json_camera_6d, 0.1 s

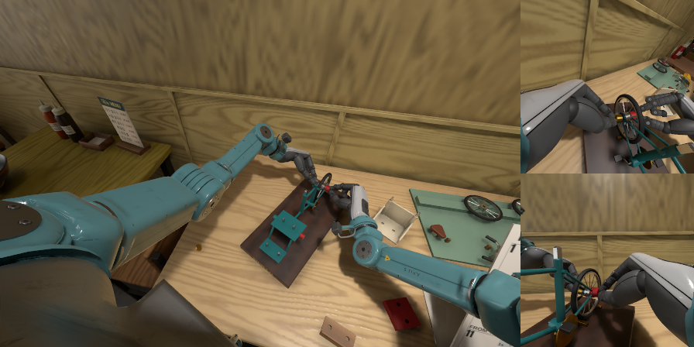R 224 52 661, -41 -18 89, 57 -81 10, 0, tips 14 39 124, 18 50 125, 6 44 68. L 171 20 695, 51 86 -5, -63 34 -70, 0, tips 14 -40 124, 17 -51 125, 6 -44 67. Base. Head 34 46. Camera 580, 0 -70 -71
{"right": {"position": [0.224, 0.052, 0.661], "rotation": [-0.710, -0.551, -0.439, 0.572, -0.815, 0.097], "gripper": 0.000, "thumb": [0.014, 0.039, 0.124], "index": [0.018, 0.050, 0.125], "middle": [0.006, 0.044, 0.068]}, "left": {"position": [0.171, 0.020, 0.695], "rotation": [0.580, -0.386, -0.717, -0.635, 0.337, -0.695], "gripper": 0.000, "thumb": [0.014, -0.040, 0.124], "index": [0.017, -0.051, 0.125], "middle": [0.006, -0.044, 0.067]}, "base": [0.000, 0.000, 0.000], "head": [0.598, 0.796]}

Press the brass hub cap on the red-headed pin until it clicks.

{"right": {"position": [0.209, 0.048, 0.663], "rotation": [-0.705, -0.546, -0.453, 0.564, -0.819, 0.108], "gripper": 0.000, "thumb": [0.017, 0.055, 0.118], "index": [0.021, 0.035, 0.118], "middle": [0.006, 0.044, 0.065]}, "left": {"position": [0.181, 0.025, 0.687], "rotation": [0.570, -0.393, -0.721, -0.643, 0.332, -0.690], "gripper": 0.000, "thumb": [0.016, -0.051, 0.121], "index": [0.019, -0.039, 0.122], "middle": [0.006, -0.044, 0.065]}, "base": [0.000, 0.000, 0.000], "head": [0.598, 0.796]}
